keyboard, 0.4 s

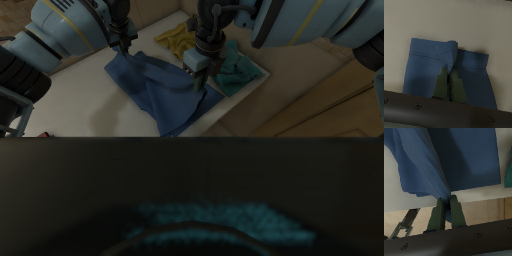R 23 334 274, -12 99 -10, 75 16 64, 11. L -288 387 500, -33 92 23, 76 11 64, 6. Base. Head 0 69. Camera 1258, 0 93 36, 100 0 0

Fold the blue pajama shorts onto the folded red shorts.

R> d18 f30 w17 k3 j3 x5 L> d15 f12 w14 k2 j3
